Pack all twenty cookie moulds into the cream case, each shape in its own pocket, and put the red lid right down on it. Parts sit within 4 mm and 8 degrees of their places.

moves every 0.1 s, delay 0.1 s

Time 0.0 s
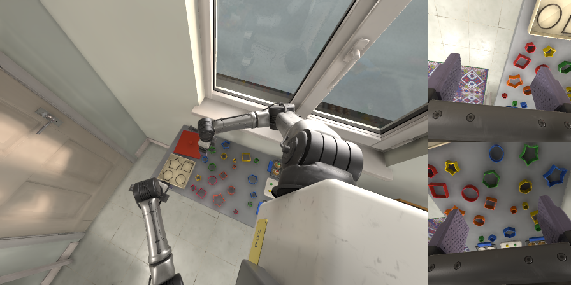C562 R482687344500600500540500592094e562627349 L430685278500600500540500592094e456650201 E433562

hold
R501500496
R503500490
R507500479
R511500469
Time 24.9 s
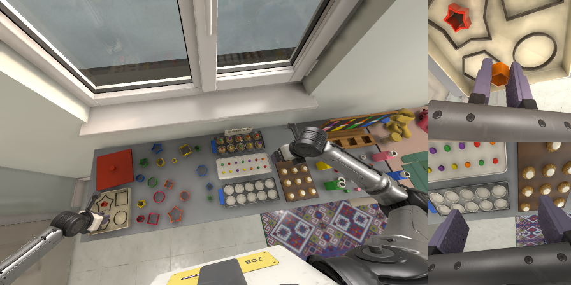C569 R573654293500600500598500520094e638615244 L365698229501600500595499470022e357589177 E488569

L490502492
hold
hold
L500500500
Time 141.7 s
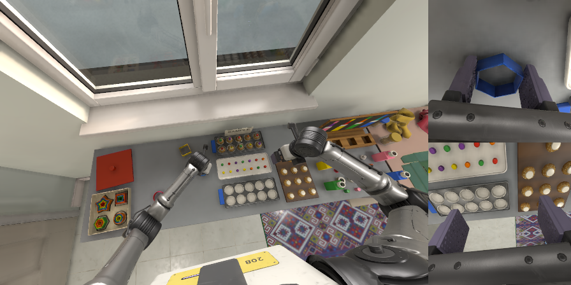C569 R573654293500600500598500520094e638615244 L482708291500600500592500462056e433654226 E488569

hold
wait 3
L500490500
L498480499
L488478494
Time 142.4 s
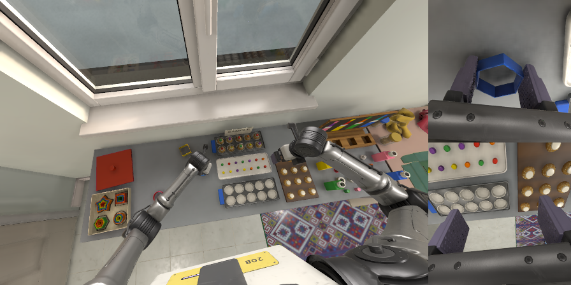C569 R573654293500600500598500520094e638615244 L482705291500600500592500462055e433654226 E488569

L476482488
L463487480
L455491476500499500500
L451494474
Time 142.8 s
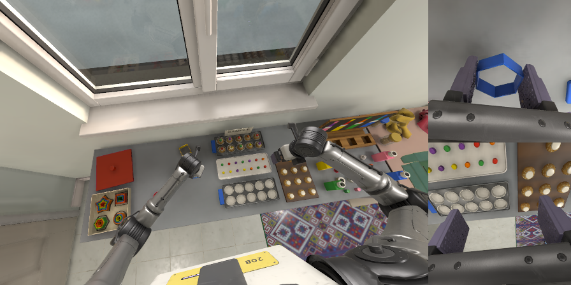C569 R573654293500600500598500520094e638615244 L471698285500600500592500462055e424654221 E488569

L450495474
L450497473
L450498473
L450499473500499500500
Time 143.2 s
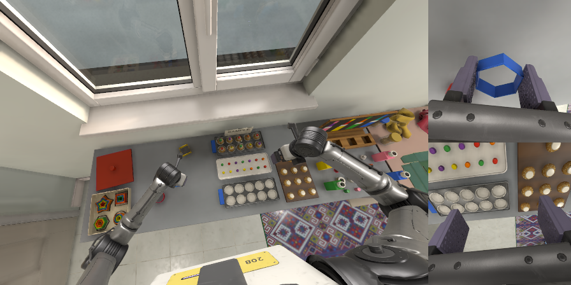C569 R573654293500600500598500520094e638615244 L450696274500600500593500463055e407651207 E488569

L449499474
L450499474
L450499474499499500500
L450500474
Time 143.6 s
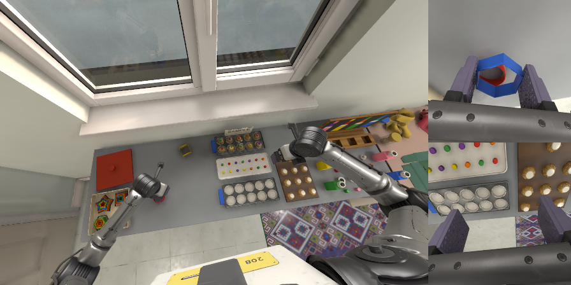C569 R573654293500600500598500520094e638615244 L429695263501600501593500464055e391642193 E488569

L450500474500499501500
L450501473
L450501473500499500500
L450501474
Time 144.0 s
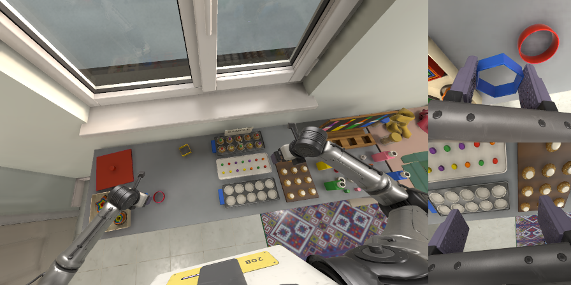C569 R573654293500600500598500520094e638615244 L408696252500600500594500465055e378629181 E488569

L450501474
L450502473
L450502473500499500500
L450503474
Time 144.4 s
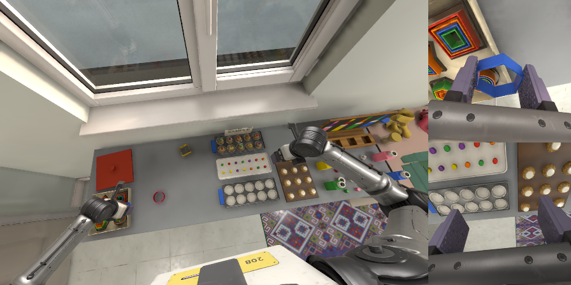C569 R573654293500600500598500520094e638615244 L388696241500600500594500465055e368612173 E488569

L450503474
L451504474
L454504476
L465503482500499501500
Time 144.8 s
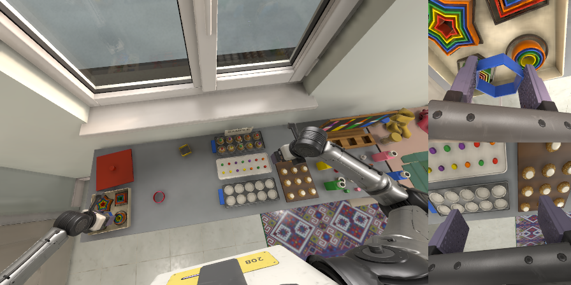C569 R573654293500600500598500520094e638615244 L367698230501600500594500466055e361597171 E488569

L478503488
L490502494
hold
hold
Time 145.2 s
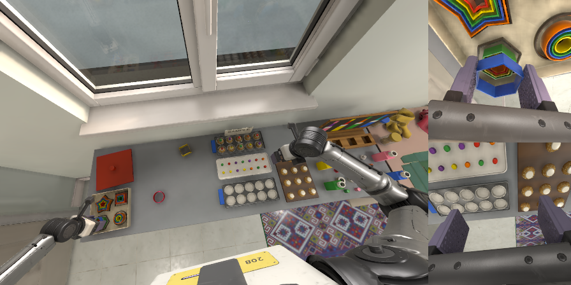C569 R573654293500600500598500520094e638615244 L359699226500600500594500467055e359591172 E488569

L500500500
L500501500
L500504500
L500508501
L501514501500500499500
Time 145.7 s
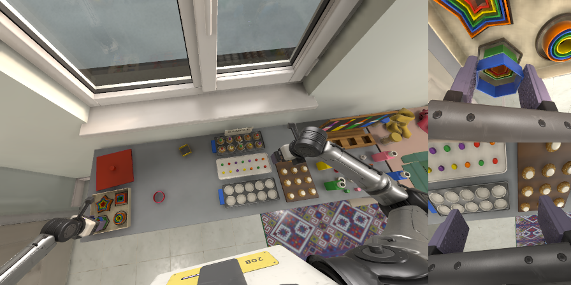C569 R573654293500600500598500520094e638615244 L359700226500600500594500467055e359592171 E488569

L501517500
L501515500
L500511500500500500506
hold
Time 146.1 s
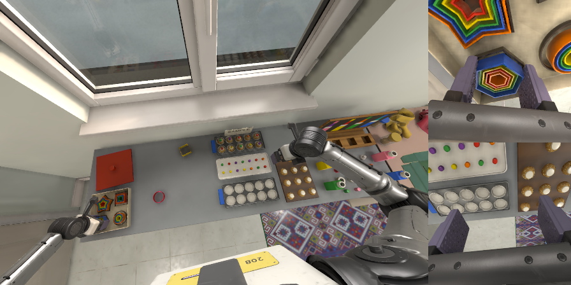C569 R573654293500600500598500520094e638615244 L359706226501600500594499467055e362599170 E488569

L500502500
hold
hold
hold
L499490500
